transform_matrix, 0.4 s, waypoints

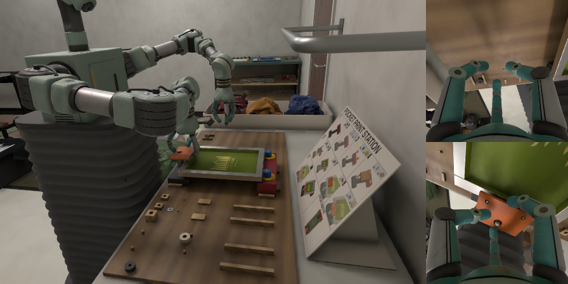R 350 38 110, -15 18 -97, -16 -97 -15, 49, tips 0 -20 132, 35 7 144, -40 14 147. L 456 293 141, 0 0 -100, 34 -94 0, 36, tips 0 26 146, 22 -13 147, -22 -13 146. Base. Camera 661 -829 521, -21 90 -39, 98 21 -6
right matrix: 0.976 -0.162 -0.146 0.350 -0.135 -0.975 0.178 0.038 -0.171 -0.154 -0.973 0.110; gripper: 0.049; thumb: 0.000 -0.020 0.132; index: 0.035 0.007 0.144; middle: -0.040 0.014 0.147
left matrix: 0.940 0.341 0.002 0.456 0.341 -0.940 -0.001 0.293 0.002 0.002 -1.000 0.141; gripper: 0.036; thumb: 0.000 0.026 0.146; index: 0.022 -0.013 0.147; middle: -0.022 -0.013 0.146
base: 0.000 0.000 0.000

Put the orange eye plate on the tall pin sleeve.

right matrix: 0.976 -0.162 -0.146 0.349 -0.135 -0.975 0.178 0.035 -0.171 -0.154 -0.973 0.111; gripper: 0.035; index: 0.011 0.006 0.138; middle: -0.011 0.006 0.138
